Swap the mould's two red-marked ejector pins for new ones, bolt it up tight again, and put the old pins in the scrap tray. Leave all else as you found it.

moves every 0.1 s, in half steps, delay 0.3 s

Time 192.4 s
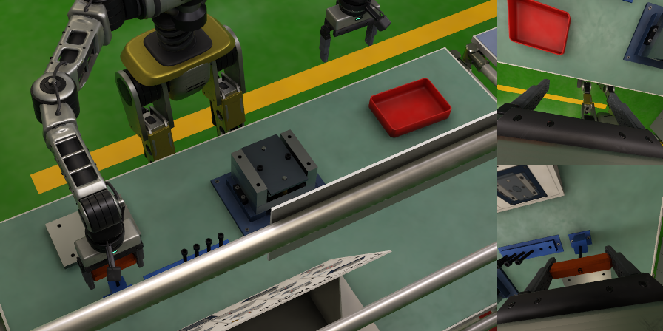C553 R437835433501600500412500452090e407783499 L557814568500600500411500454110e583763635

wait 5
R500480500500506500500
R498458499500512500500
R500438500500516500500
R500430503502520501500
R506418508502524501500
R519414518500524500500
R543432543500524500500e488464508
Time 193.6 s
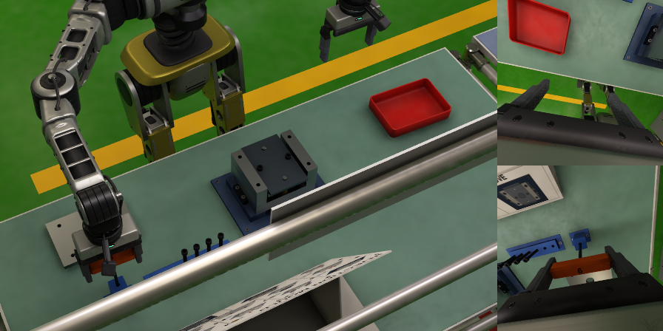C553 R436828433501600500409500458089e408780499 L557814568500600500411500454110e583763635

R563458565500524500500
R574478577503524500500
R580488579503524500500
R582490580503524500500
R583490581501524498500
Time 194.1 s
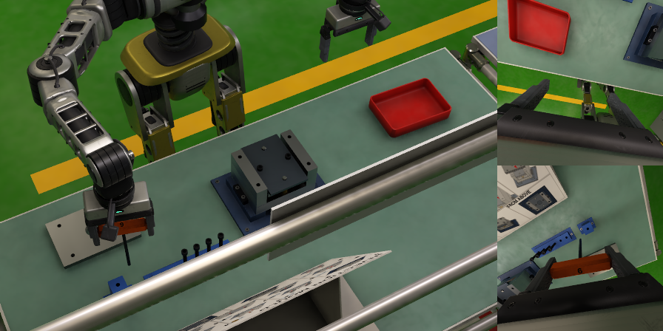C553 R445810441500600499402500480089e407771501 L557814568500600500411500454110e583763635

R582490580500524500500
R583490579500522500500
R583490579501522498500
R582490580501524498500e541480500
R582490580500524500500
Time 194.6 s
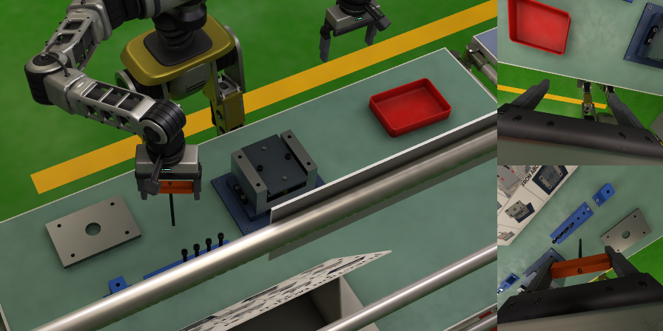C553 R466807462500600500400500502089e408769501 L557814568500600500411500454110e583763635

R582488580500524500500
R582488580501524498500
R581490577501524498500
R583492576502524501500
R584496571502524501500
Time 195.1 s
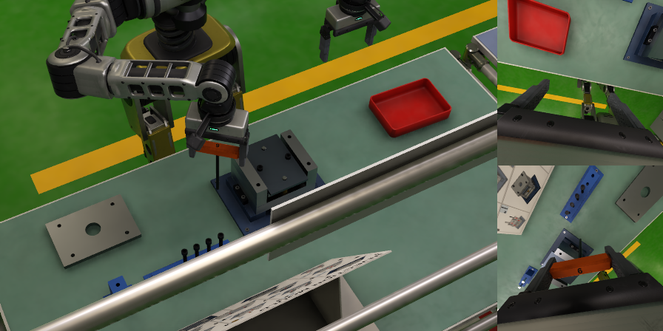C553 R488804484500600500403500523089e420765502 L557814568500600500411500454110e583763635

R584502564500524500500
R580510550498524499500
R560516534500518500500
R536518519501514498500
R515510507
